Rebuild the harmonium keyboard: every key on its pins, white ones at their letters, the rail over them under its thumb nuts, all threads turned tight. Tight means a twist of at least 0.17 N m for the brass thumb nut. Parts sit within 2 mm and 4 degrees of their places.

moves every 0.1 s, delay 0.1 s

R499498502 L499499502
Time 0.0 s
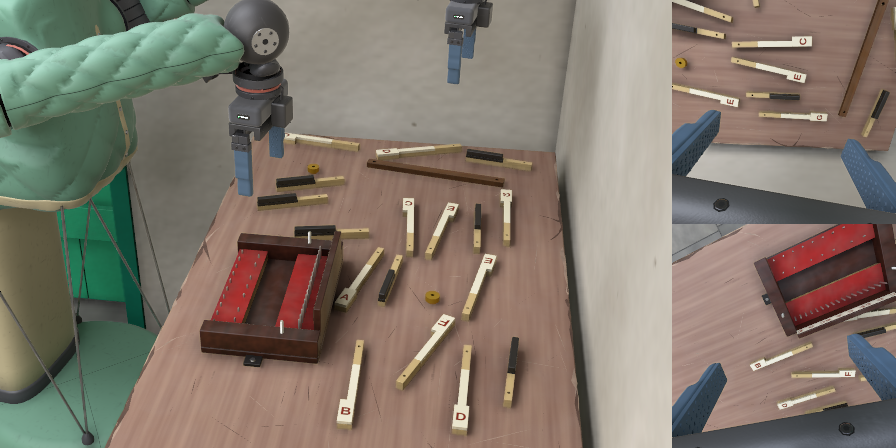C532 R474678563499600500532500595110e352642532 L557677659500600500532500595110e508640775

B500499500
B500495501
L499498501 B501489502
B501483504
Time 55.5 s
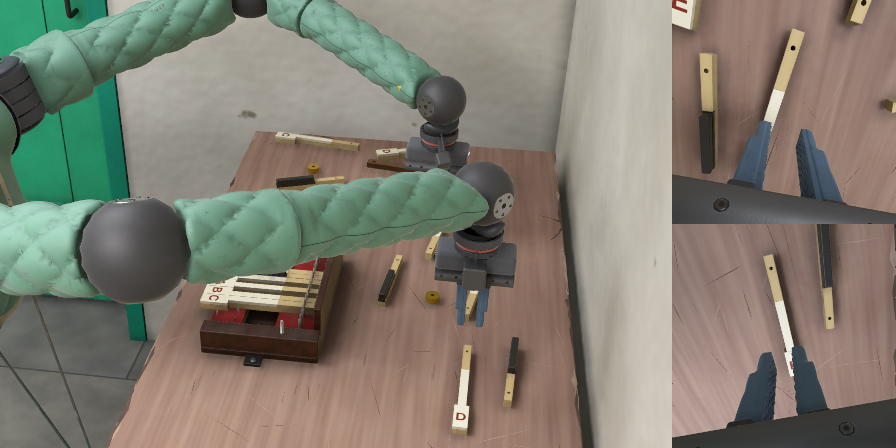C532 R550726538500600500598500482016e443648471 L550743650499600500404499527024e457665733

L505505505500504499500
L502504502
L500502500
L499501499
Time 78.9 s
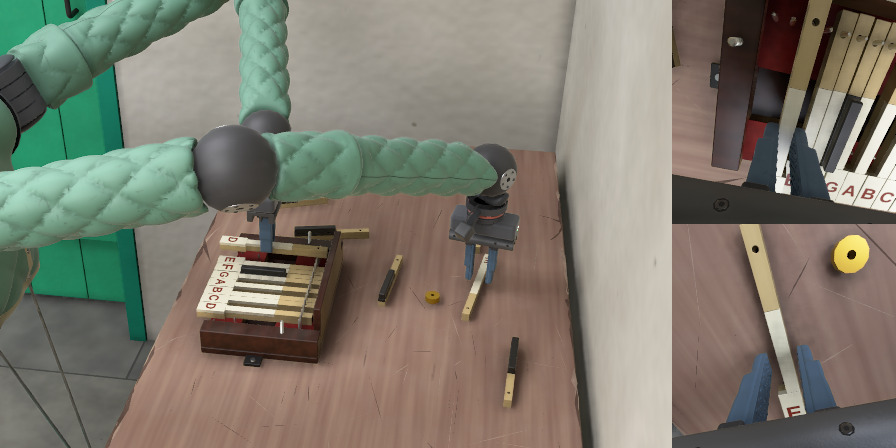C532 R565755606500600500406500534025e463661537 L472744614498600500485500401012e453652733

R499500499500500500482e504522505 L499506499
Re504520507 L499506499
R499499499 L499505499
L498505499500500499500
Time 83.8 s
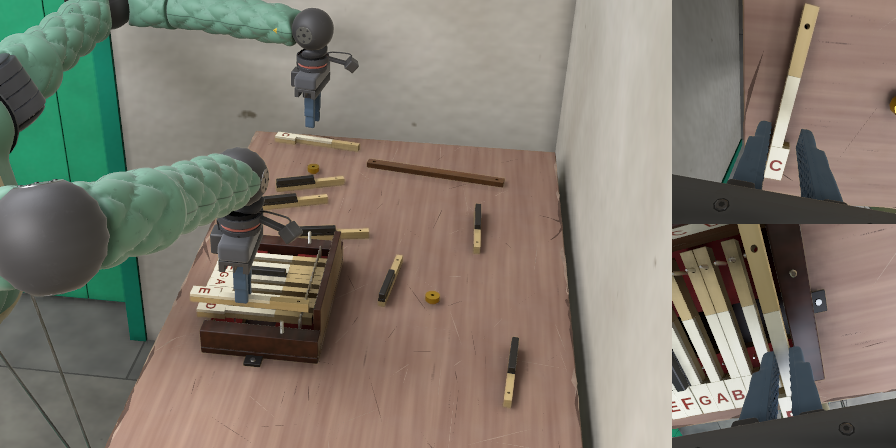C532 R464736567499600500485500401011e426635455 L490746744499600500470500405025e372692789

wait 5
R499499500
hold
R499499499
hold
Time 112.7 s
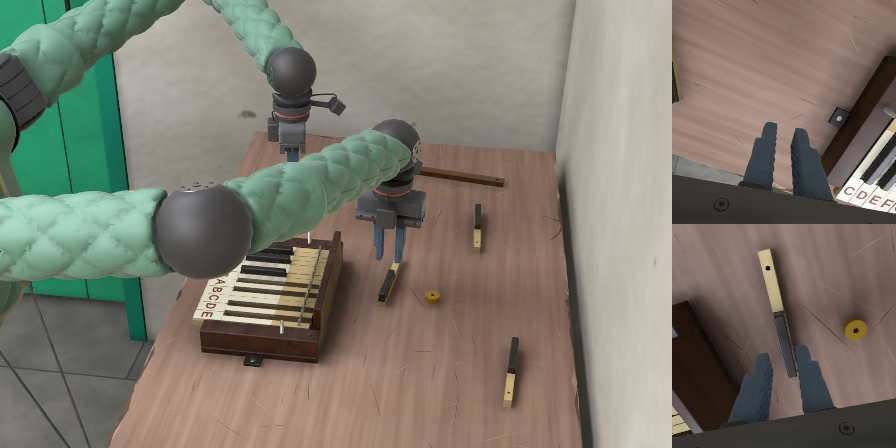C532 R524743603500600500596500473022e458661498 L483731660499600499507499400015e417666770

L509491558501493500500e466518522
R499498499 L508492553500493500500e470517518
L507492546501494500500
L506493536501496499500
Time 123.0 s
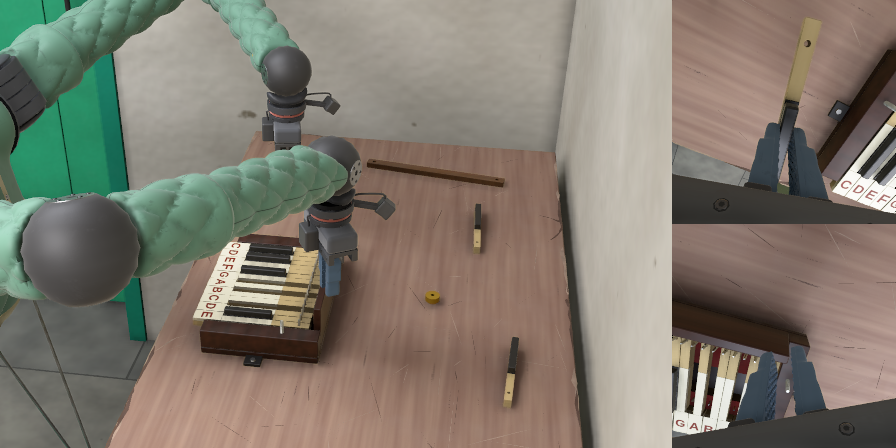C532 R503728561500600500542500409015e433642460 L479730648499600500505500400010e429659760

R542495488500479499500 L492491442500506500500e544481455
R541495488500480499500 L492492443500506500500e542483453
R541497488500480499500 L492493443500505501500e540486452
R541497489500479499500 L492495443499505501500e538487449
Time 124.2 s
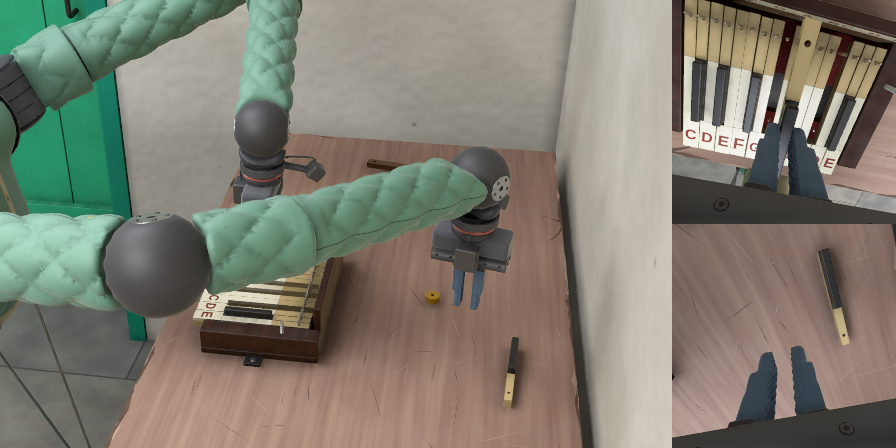C532 R553726548499600500596501470015e449657477 L471728588497600500485500401010e464645710

R510499497500495499500 L498512496
R505499498500497500500 L499511499
R502498499 L499508500
L499505500
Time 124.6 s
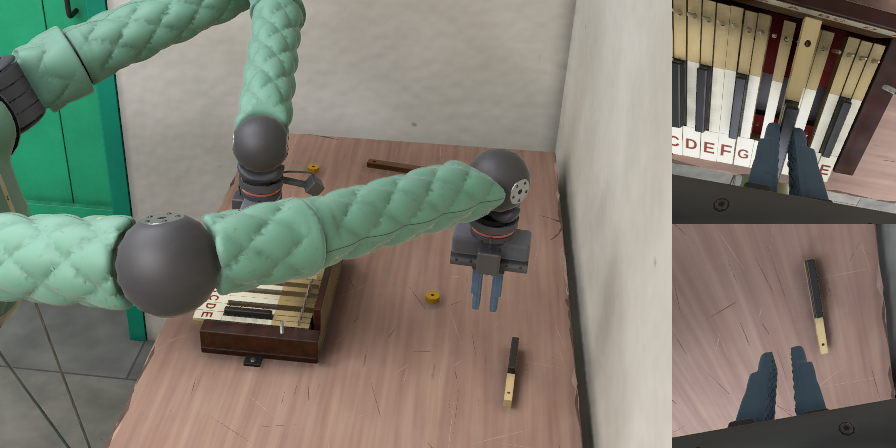C532 R557726547499600500597501477015e450658479 L471733587497600501485500401010e466647708

hold
hold
hold
hold
L499499500
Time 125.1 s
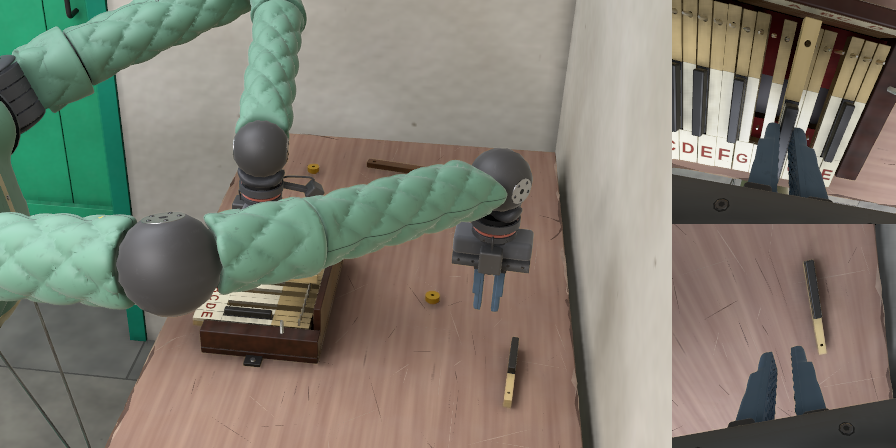C532 R558726547500600500597500477015e450658479 L471734587497600501485500401010e466648708

R498498500
hold
L499499500
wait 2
L499501500
L499503500
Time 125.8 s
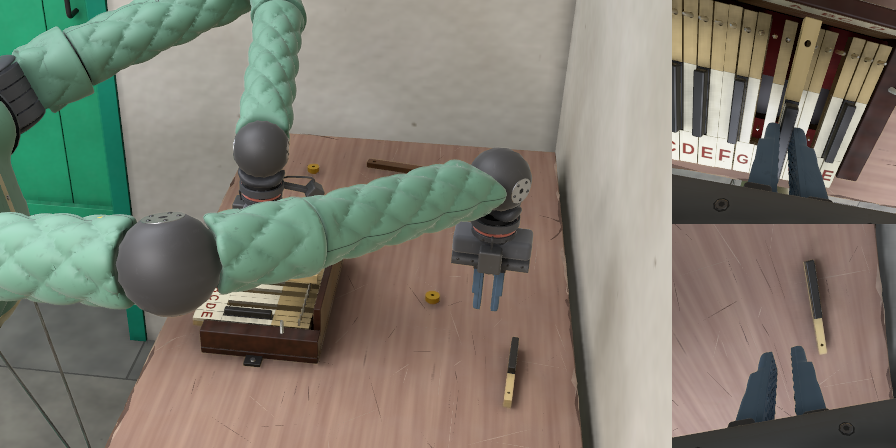C532 R557726547500600500597500477015e450658479 L471735587497600501485500401010e466648708

L499507500
L498509499
L498509499
L499507500
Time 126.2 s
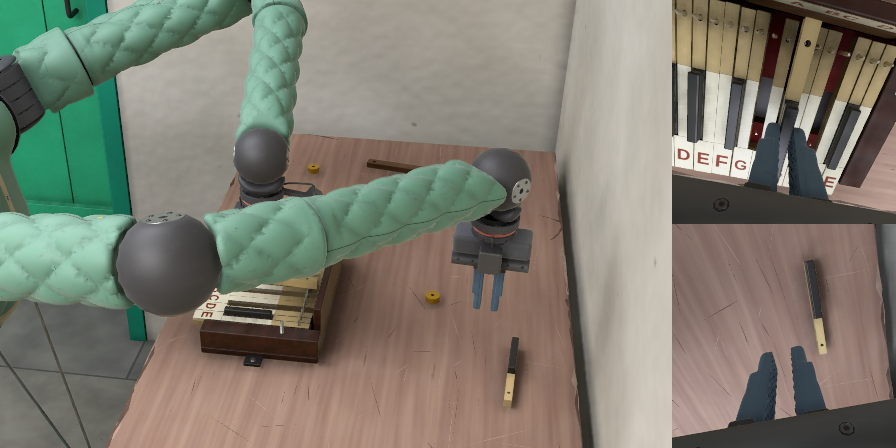C532 R557726547500600500597500477015e450658479 L471738587497600501485500401010e467650708

L499507500
L499507500
L498506499
L499505499
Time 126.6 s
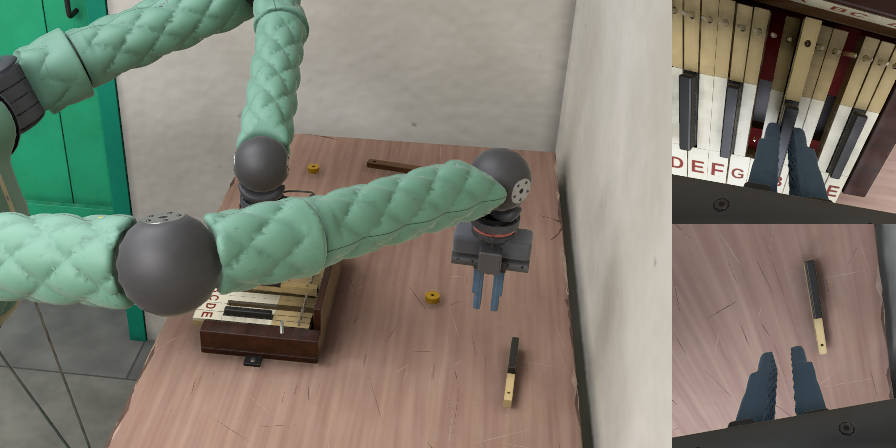C532 R557726547500600500597500477015e450658479 L471742587497600501485500401010e468652708

L499506500499500499500
L499507500e503506497
L498506500499500498500
L498505499500500498500
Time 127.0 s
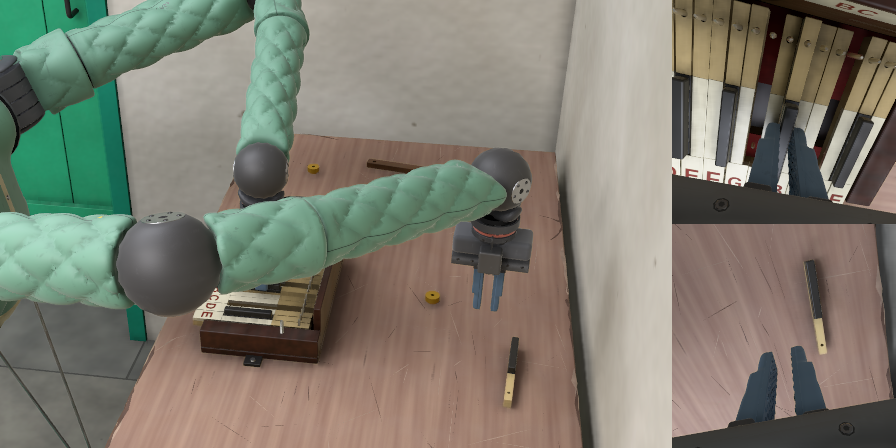C532 R557726547500600500597500477015e450658479 L471745587499600500485499401010e468652708

L498504500500500498500
L499503500
hold
hold
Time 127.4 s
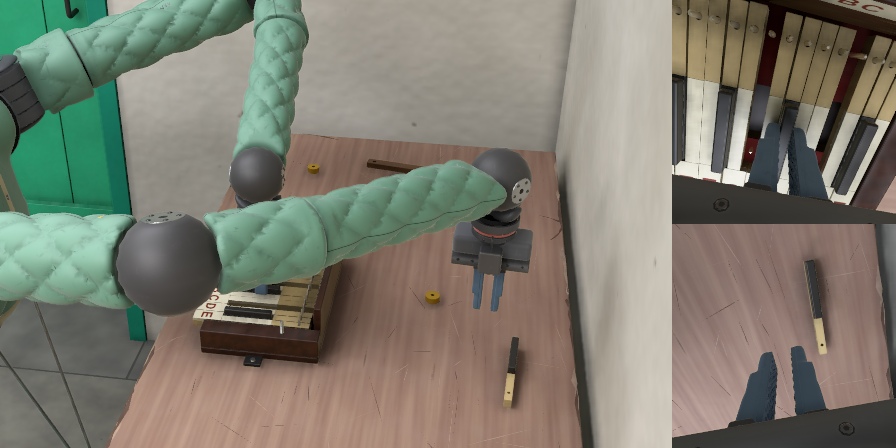C532 R557726547500600500597500477015e450658479 L471747587500600499485499401010e468653707

hold
L499499499500500500510
L499499499500500500505
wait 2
L499494500
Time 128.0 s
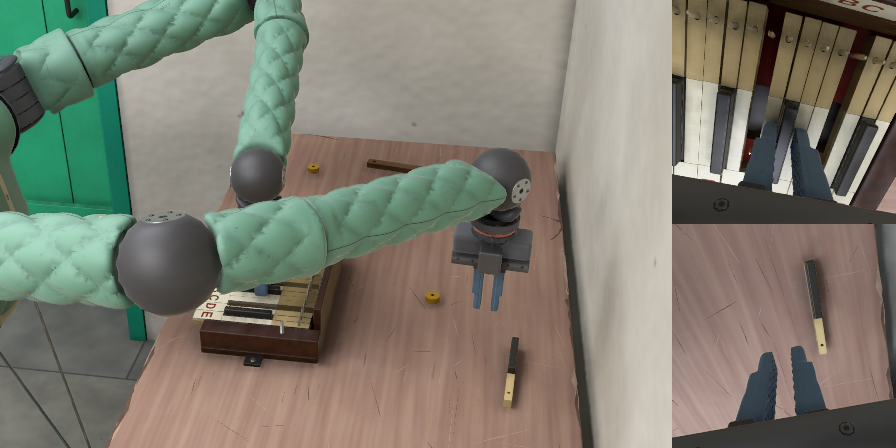C532 R557726547500600500597500477015e450658479 L471747587500600499485499401015e468653707

L498487500
L501481502500501500508
L506480505500503500500
L514481510500507500500
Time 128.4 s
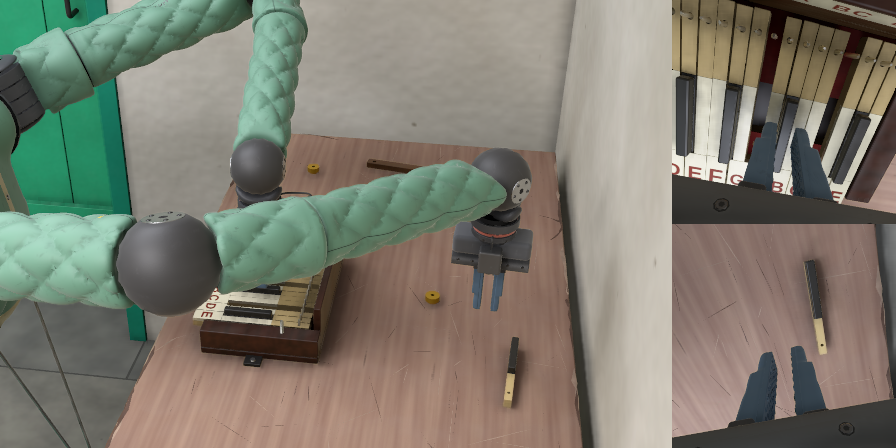C532 R557726547500600500597500477015e450658479 L472741588500600499483499401022e467651709

L522482515500510500500
L530484520500513500500
L537486525500517500500e492506519
L541488529500519500500
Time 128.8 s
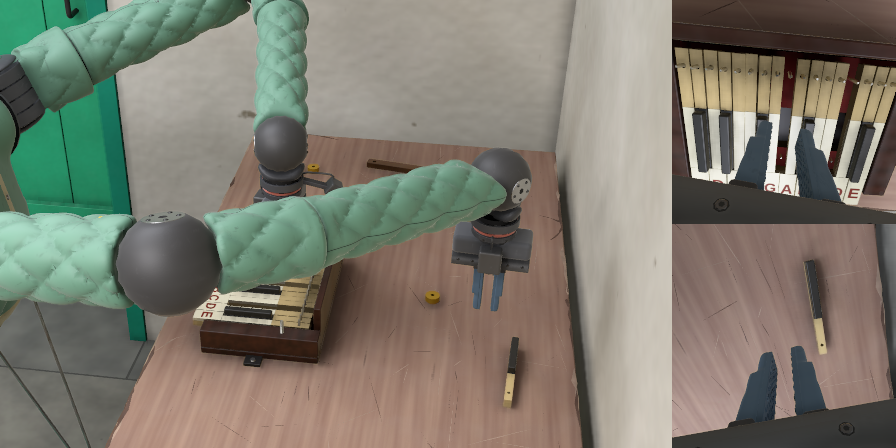C532 R557726547500600500597500477015e450658479 L484735596500600499465499406023e463651718

L543489530500519499500
L542492530501519499500
L543494529501520499500
L543497528500520500500e498512509
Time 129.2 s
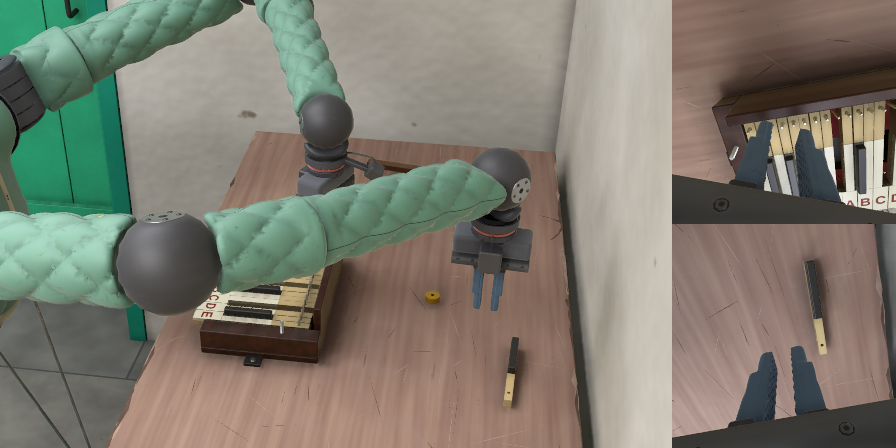C532 R557726547500600500597500477015e450658479 L502732609500600500441500420023e459655726

L542499528500520500500
L543501530500520500500
L542502529500520499500
L542504529500519499500
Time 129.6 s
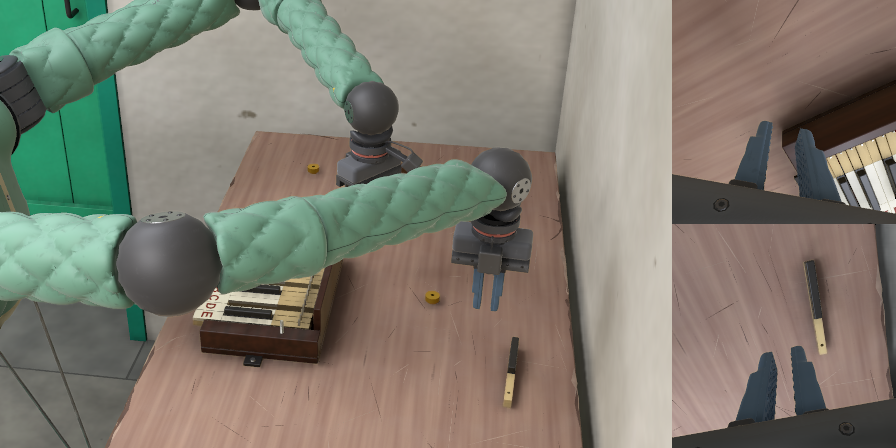C532 R557726547500600500597500477015e450658479 L520732621499600499421499439023e457660730

L543504529501520499500e506512496
L542505528501520499500e507511494
L543505529500520499500e508513493
L541506529500519500500e509513491
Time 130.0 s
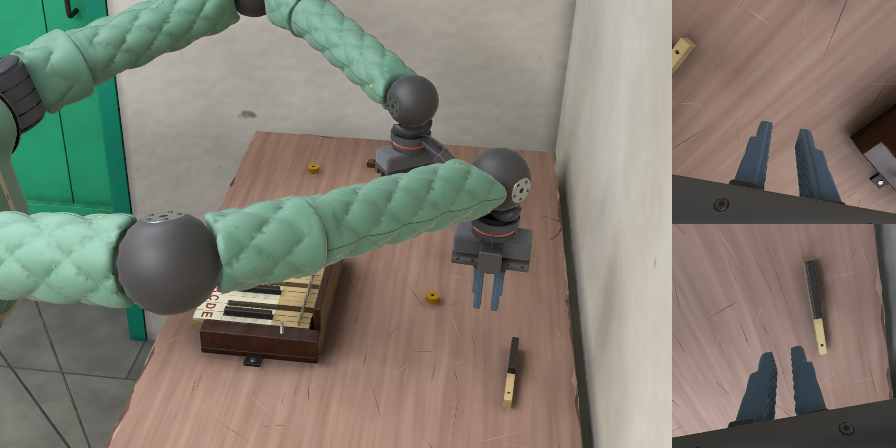C532 R557726547500600500597500477015e450658479 L540735634499600499406499467023e458663731

L542506530500520500500
L542506529501520499500
L543506529501520499500
L539506526500518499500
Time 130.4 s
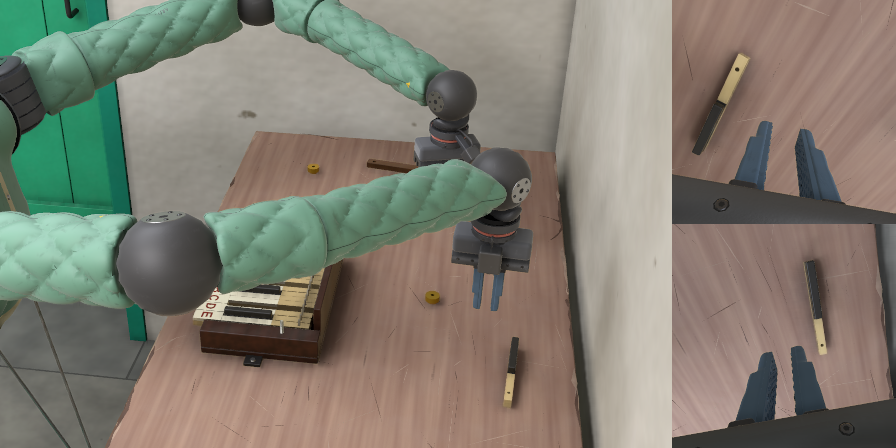C532 R557726547500600500597500477015e450658479 L556738645499600500400499491023e461668728

L534506523500516499500
L527505519500513499500
L521505514501510499500
L513504509500506499500
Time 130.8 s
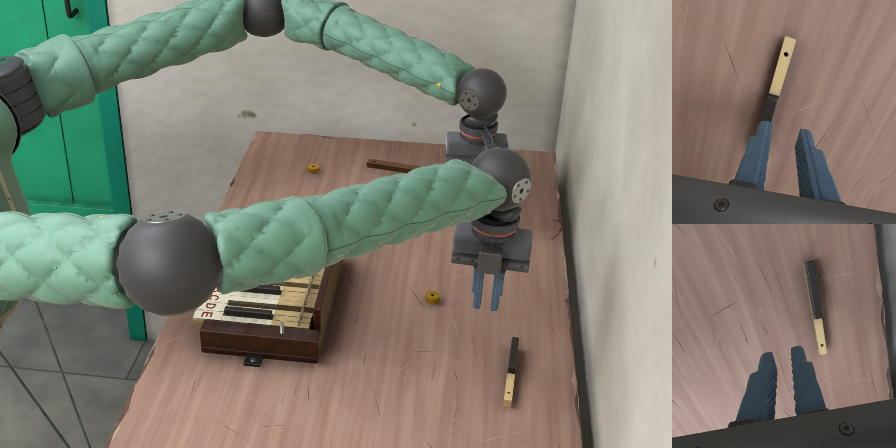C532 R557726547500600500597500477015e450658479 L568741654499600500401499510023e463671725

L508504505500504500500
L503503503
L500502500
L499501499
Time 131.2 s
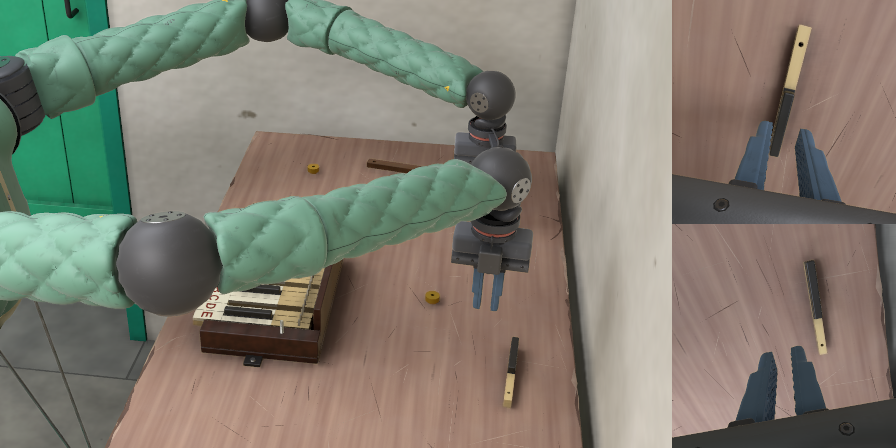C532 R557726547500600500597500477015e450658479 L571744656499600500401499514023e464673724

hold
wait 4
L498497499
hold
hold
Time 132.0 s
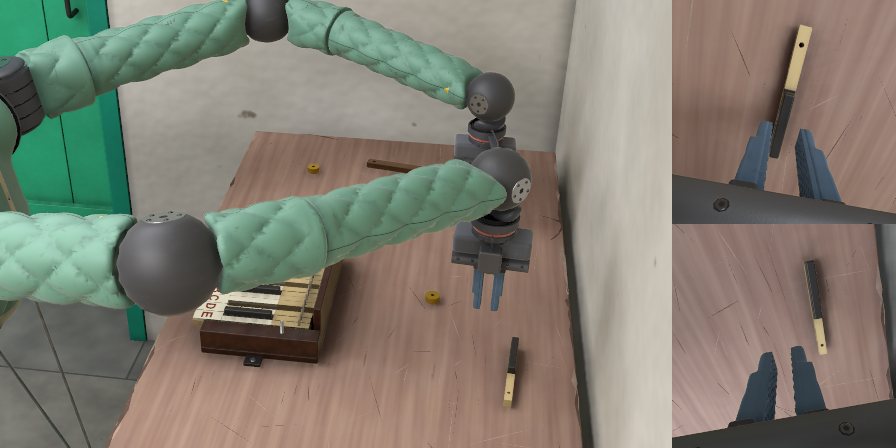C532 R557726547500600500597500477015e450658479 L571744655499600500401499514023e464673724

hold
L499502500
L499507500
L499512500e507507489
L499514499500500499500e507509490
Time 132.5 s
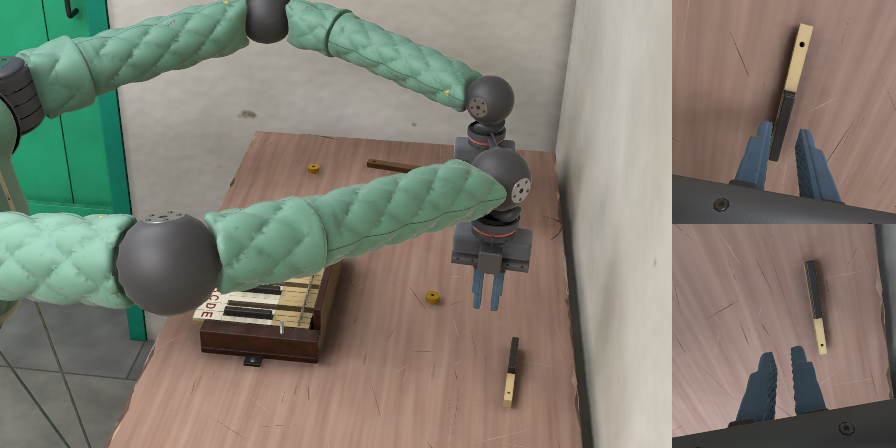C532 R557726547500600500597500477015e450658479 L571747655499600500401499514023e464674724

L499513499
L499513500
L499509500
L499506499
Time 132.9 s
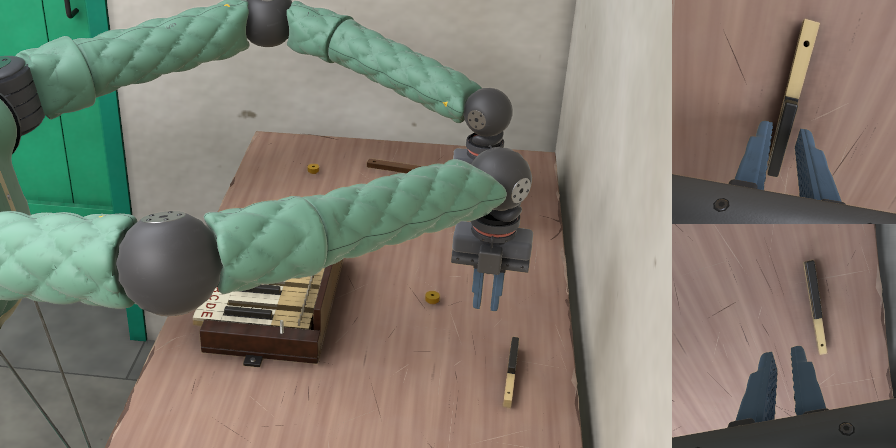C532 R557726547500600500597500477015e450658479 L571753656500600500401500514023e465676724

hold
L498500499
L498498499501500500477
hold
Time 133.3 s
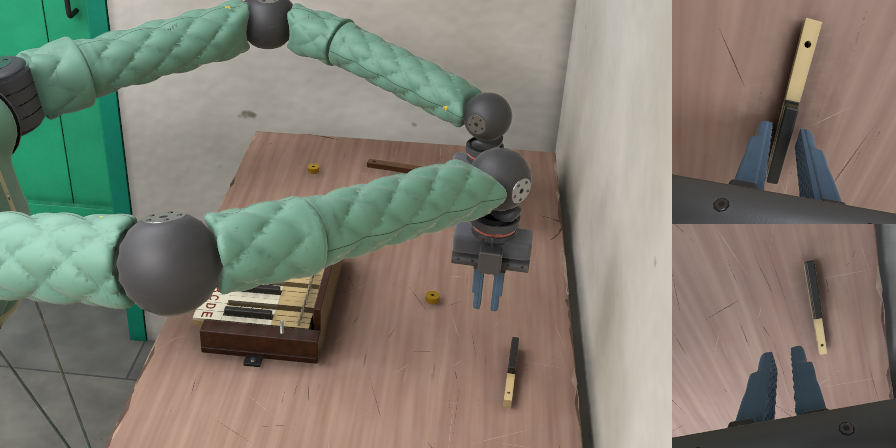C532 R557726547500600500597500477015e450658479 L571754655500600500401500514023e465676724

hold
hold
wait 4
R504504501 L499489500
R511509503500500499508 L498480499
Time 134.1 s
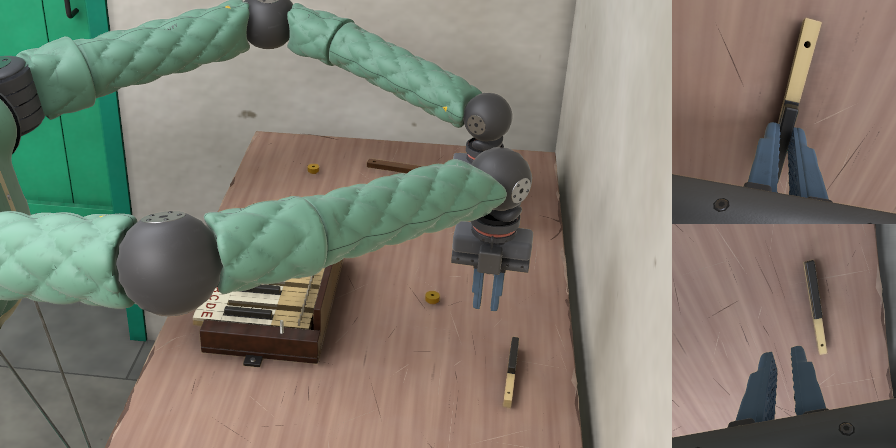C532 R557726547500600500597500477015e450658479 L571754655500600500401500514010e465676724

R519516505 L494471496500498500500
R525519506 L488469492500495500500
R523523505 L481469487500492500500
R518522504 L473473483500489500500
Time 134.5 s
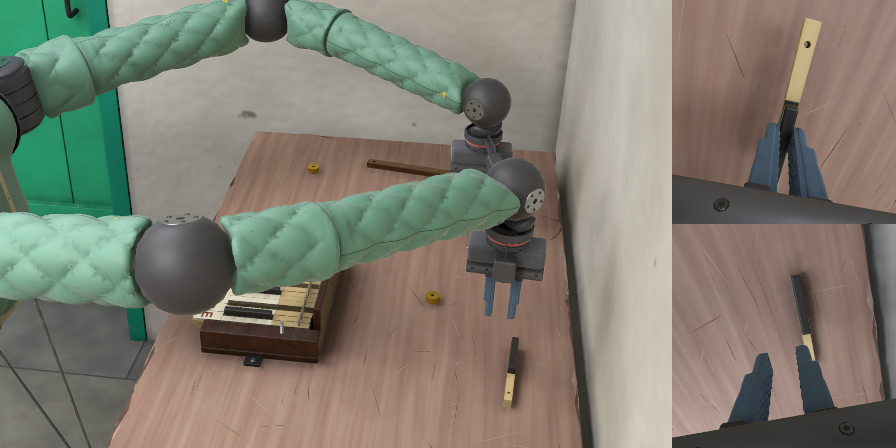C532 R566733550500600500597500477023e455665488 L568743654500600500400500509010e463671726

R511521502 L464478478500485500500e497489502
R505518501 L459480474500482500500
R501513500 L455483472501480500500
R499508500500500500500 L455486472501480501500
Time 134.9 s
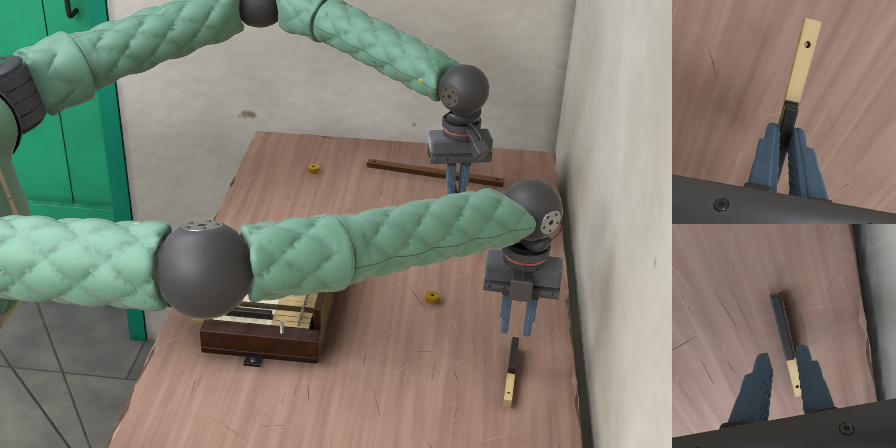C532 R571742551500600500597500477023e458670492 L554735644501600501401501487010e459665730

L456488472500481501500
L457489472500481501500e500493497
L456490472500480501500e501492495
L456490472500480501500e502492494
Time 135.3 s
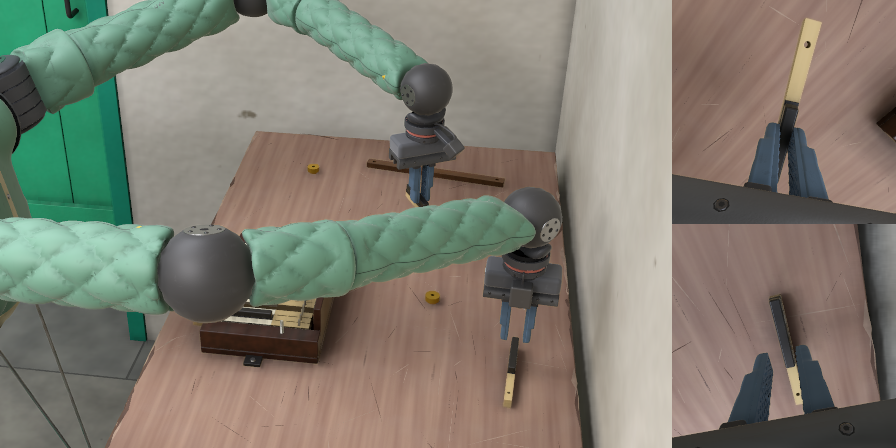C532 R571744551500600500597500477023e458671493 L536730634500600501408500460010e457660731

L455492471500480500500e503494493
L455492471500481500500e504494492
R499499499 L455494472500480501500e505494490
L456493472500480501500
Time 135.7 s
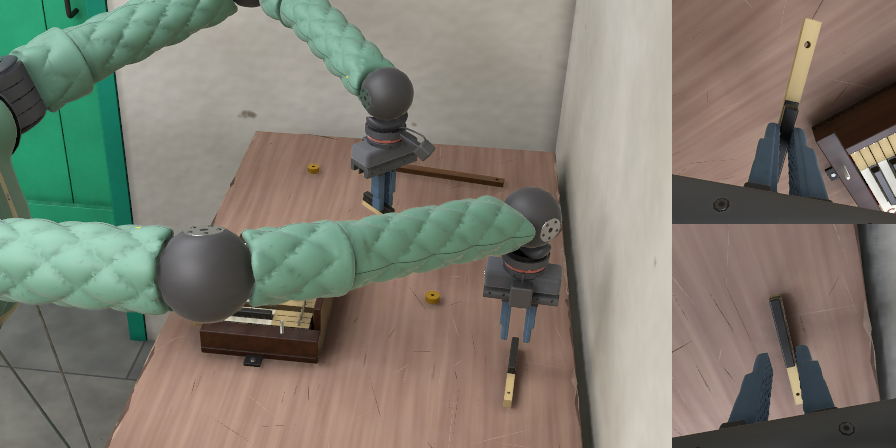C532 R571743551500600500597500477023e458671493 L518728622499600501423500436010e456656731

L456494472501480501500
L456494472501481501500
L455496472500481501500
L456496472500481500500e508492483
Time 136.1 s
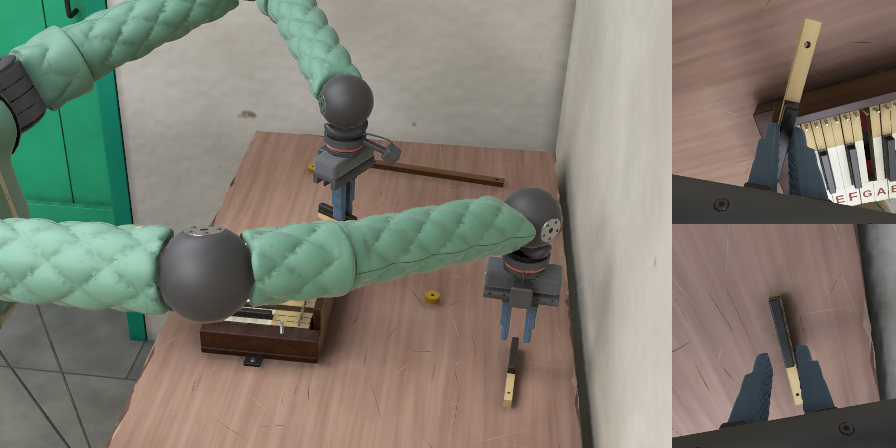C532 R571744551500600500597500477023e458671493 L500726611498600502444500417010e457652727

L455497471500480500500e508489481
L457498472500480501500e509490479
L461500475500483501500e509493482
L467500479500486500500
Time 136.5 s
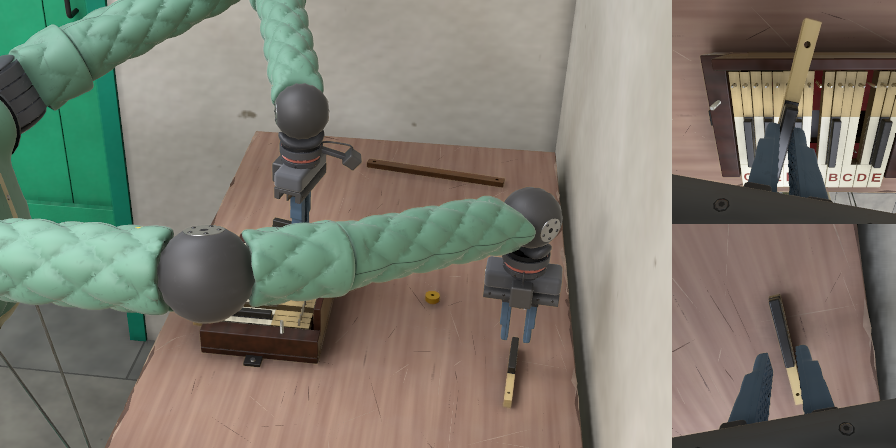C532 R571743551500600500597500477023e458671493 L483726600497600501469500405010e459646720

L474503484500489500500
L481505488500492501500
L487509492500494501500
L492511495
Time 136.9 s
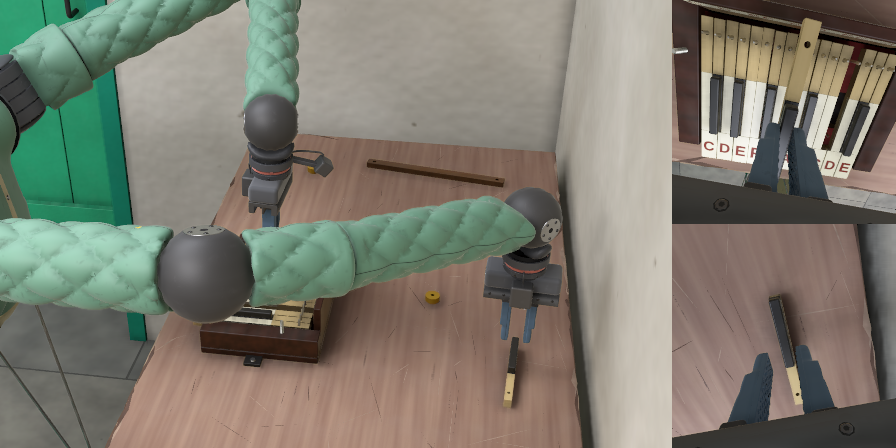C532 R571743551500600500597500477023e458671493 L473728594497600501483500402010e461645715

L496512498
L498511499
L499508499
L499505499
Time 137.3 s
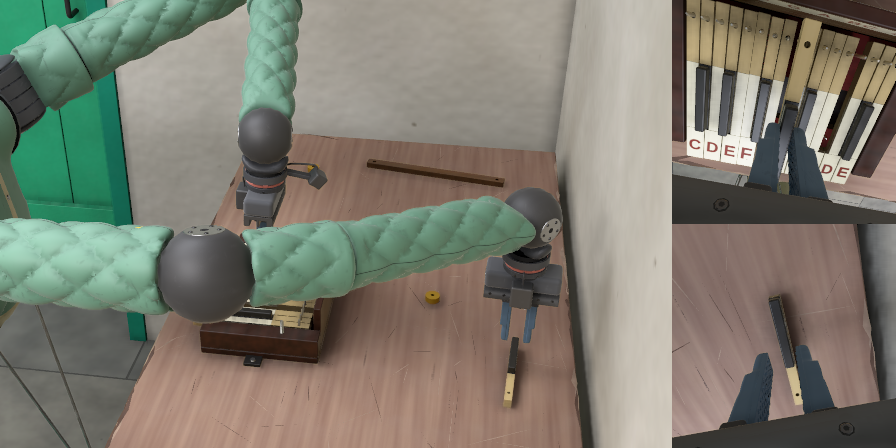C532 R571744551500600500597500477023e458671493 L472733593496600501484500401010e463647714

hold
hold
hold
R498503499 L499501500500499499500
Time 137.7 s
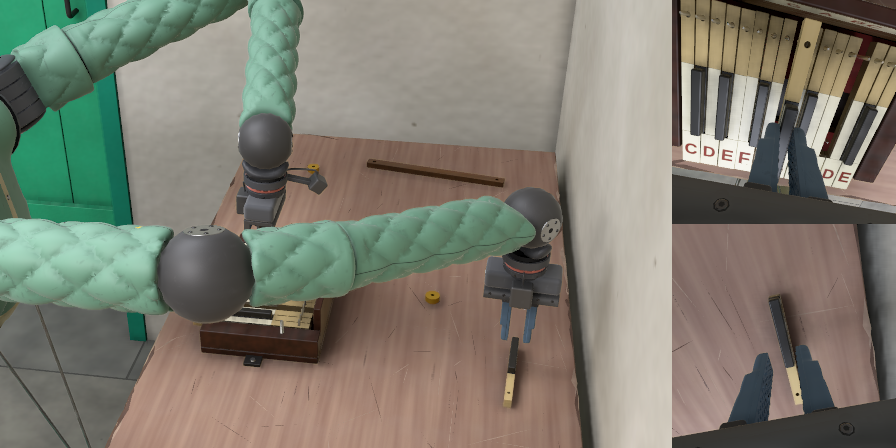C532 R571744551500600500597500477023e458671493 L472734593496600501484500401010e463647714

R498508498 L500504500
R499513498500501500500 L500507500
R499515498 L499509500
R499515499 L498509499
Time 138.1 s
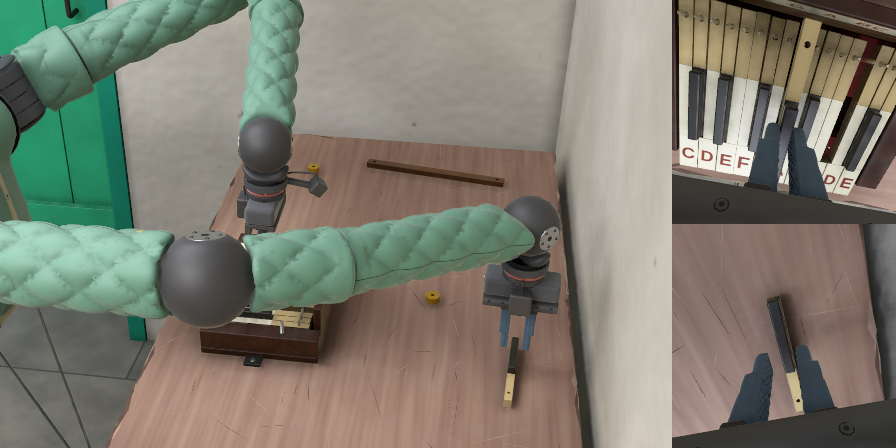C532 R571749550500600500597500477023e459674493 L472737594497600501485500401010e464649714

R498512498 L499507499499500500500e503505497
R498508499 L499506499e503505497
R498505499 L498506499500500500500e504507498
R499502500 L498507499
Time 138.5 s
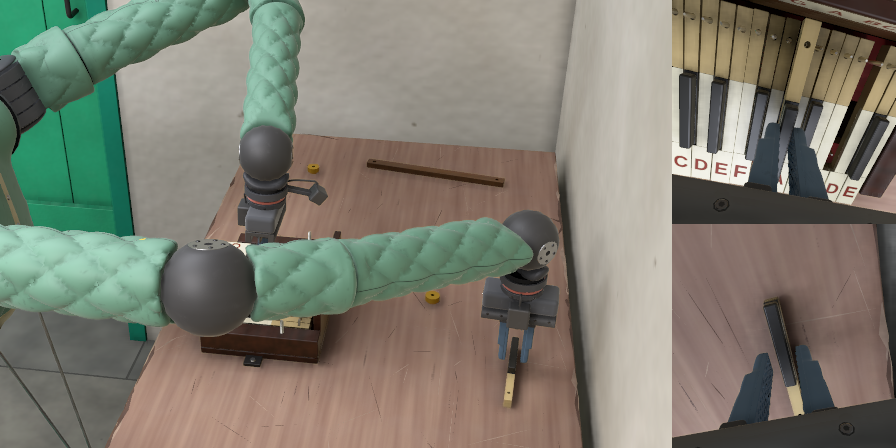C532 R571753550500600500597500477023e459676493 L472741594497600500485499401010e464650714

R499501499500500500477 L499507499
R499500499 L499506500
L498506499500500499500
L498506499500500498500
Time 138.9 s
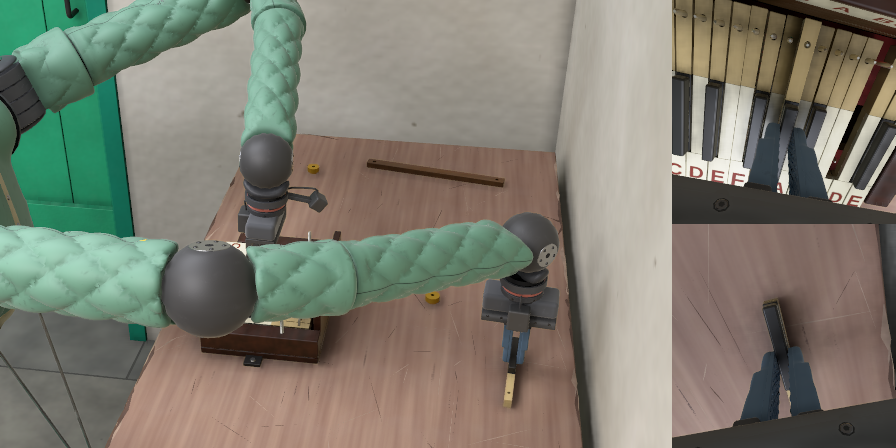C532 R571754550500600500597500477010e459676493 L472744594497600500485500401010e465652714

L499505499500500498500
L499504499500500499500
L499502499
L499500499500500499500
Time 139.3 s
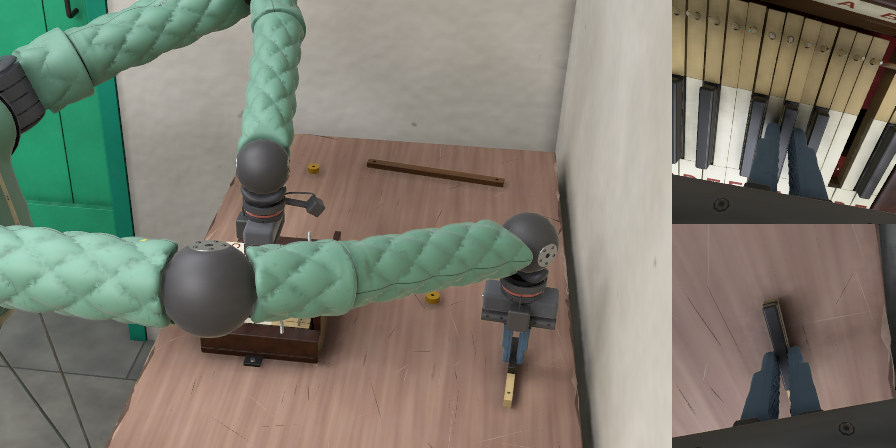C532 R571754550500600500597500477010e459676493 L472746594499600500485500401010e465653713

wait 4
L499499499
L499500499
hold
hold
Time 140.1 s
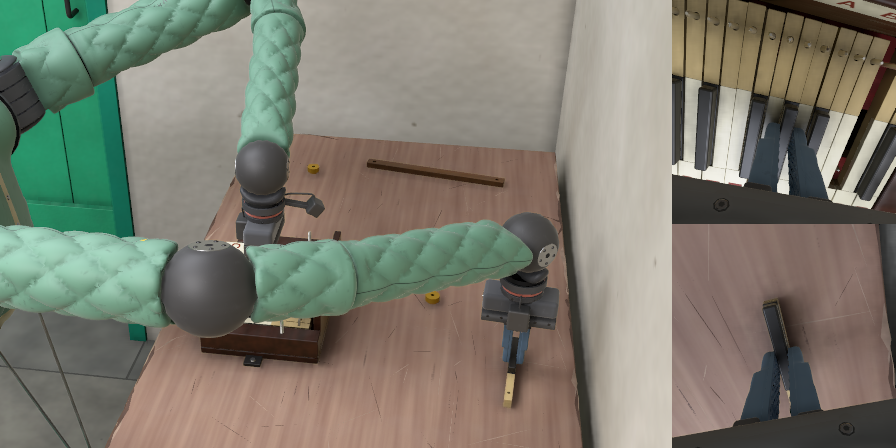C532 R571754550500600500597500477010e459676493 L472746594500600500485500401010e465653713

L499499499
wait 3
L499499499500500500510
L499499499500500500505
hold
hold
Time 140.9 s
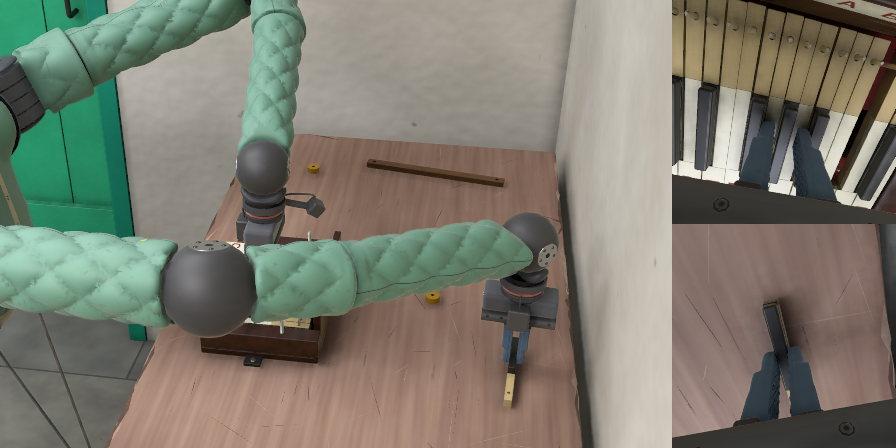C532 R571754550500600500597500477010e459676493 L472746593499600500485500401015e465653713

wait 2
R498495499 L499495500
R498487499 L499488500
R497477500 L500482501500500499527
R492470501501497499500 L504480506
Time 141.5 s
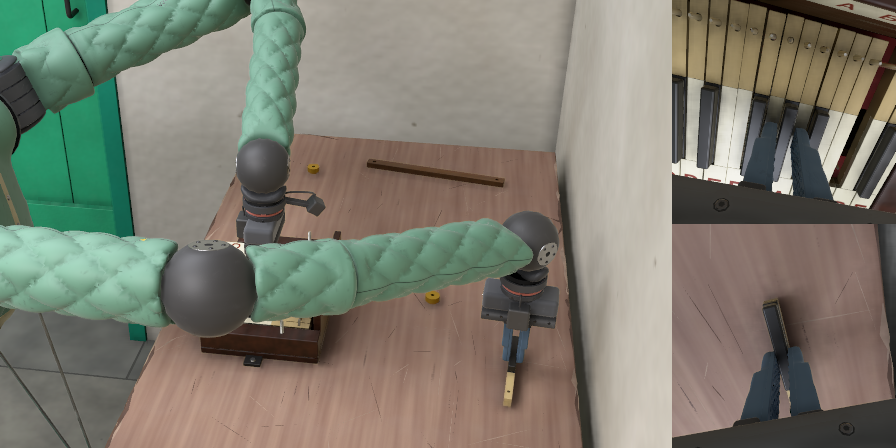C532 R571751550500600500597500477010e458674492 L472744594499600500485500401015e464651714

R486467503501494499500 L509482513
R479470504500491500500 L515485522500501500500
R472476507500488501500 L521486529e487504525
R466480509500484501500 L526488537500501500500e484506529
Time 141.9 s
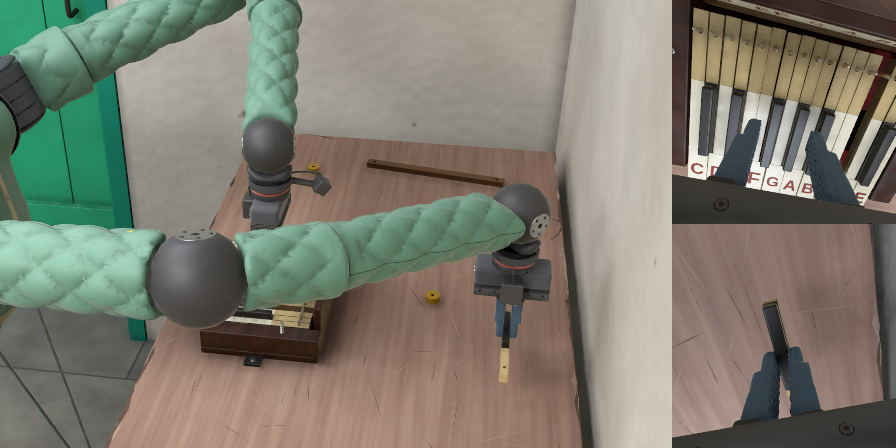C532 R565739552501600500599499486010e455667486 L477737601500600500484500401042e459650723

R461483509500482500500 L530489543500502500500e481508533
R458484510501481500500 L532490546e481511532
R457487510501481501500 L533490546500502500500e482511528
R458489510501481501500 L532492544501502500500e485511524
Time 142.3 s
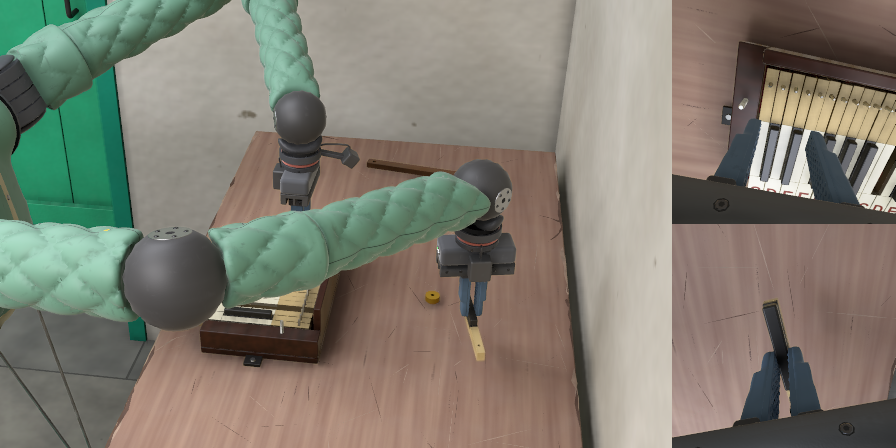C532 R549733556501600500599499511010e449662476 L490733618500600499482499402042e450653737

R457490510500480501500 L533493546501502500500e485512523
R457490510500480500500 L533494546e487511519
R458492510500481501500 L532496544501502499500e488510517
R458493510501481501500 L532497545e490510514
